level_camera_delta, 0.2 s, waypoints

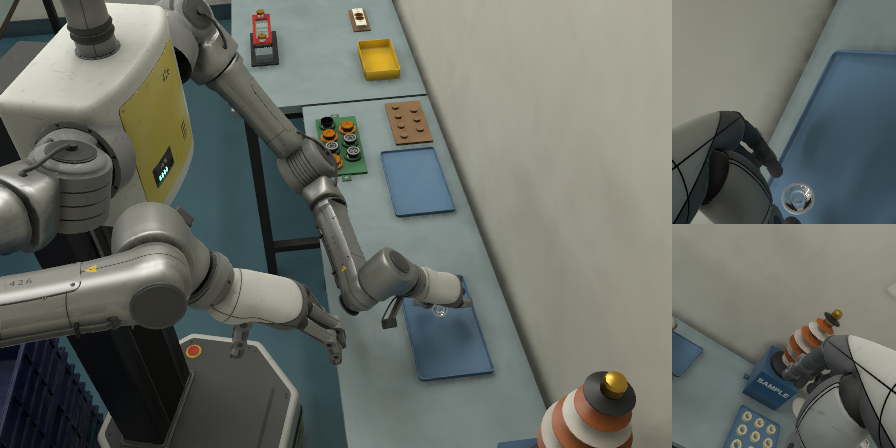R -84 679 465, 5 100 0, 100 -5 2, 104, tips 9 -10 133, 25 112 135, 7 113 135, -11 113 131. L 188 1089 832, 8 90 44, -100 5 8, 26, tips 15 -21 122, 17 -80 124, 7 -47 80, -11 -43 71. Base. Camera 1920, -2 71 70, 100 3 0

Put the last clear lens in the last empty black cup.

R500500500 L500512500500498500500t500500500i500500500m500500500r500500500 B500500500
